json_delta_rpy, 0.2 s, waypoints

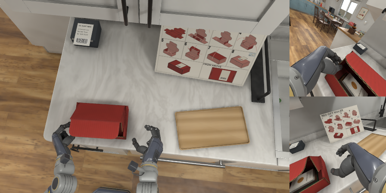R 524 -171 1033, 56 53 -63, 74 -66 10, 54, tips 15 11 124, 21 80 126, 6 80 125, -10 41 63, -22 40 56. L 532 110 1009, 82 -32 -47, -38 -92 -3, 1, tips 16 -37 125, 24 -54 126, 6 -51 124, -10 -43 57, -22 -42 52. Base. Camera 381 -195 1990, 30 3 -95, 11 -99 1

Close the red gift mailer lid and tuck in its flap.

{"right": {"position": {"x": 4.6, "y": -6.2, "z": 42.3}, "rotation": {"roll": -11.2, "pitch": 6.6, "yaw": 12.5}, "grip": 0.58, "thumb": {"thumb_x": 0.2, "thumb_y": -0.2, "thumb_z": 0.2}, "index": {"index_x": 2.5, "index_y": 2.0, "index_z": -0.6}, "middle": {"middle_x": 0.0, "middle_y": 1.7, "middle_z": -0.2}, "ring": {"ring_x": 0.0, "ring_y": -0.4, "ring_z": 1.5}, "little": {"little_x": 1.1, "little_y": -0.7, "little_z": 0.8}}, "left": {"position": {"x": 0.1, "y": -0.5, "z": -0.8}, "rotation": {"roll": 0.0, "pitch": 0.2, "yaw": -0.2}, "grip": 0.00, "thumb": {"thumb_x": -1.0, "thumb_y": -6.8, "thumb_z": -2.0}, "index": {"index_x": -1.7, "index_y": 6.9, "index_z": -2.2}, "middle": {"middle_x": -0.3, "middle_y": 1.3, "middle_z": -0.6}, "ring": {"ring_x": -0.1, "ring_y": -0.3, "ring_z": -0.1}, "little": {"little_x": -0.3, "little_y": 0.0, "little_z": 0.0}}}
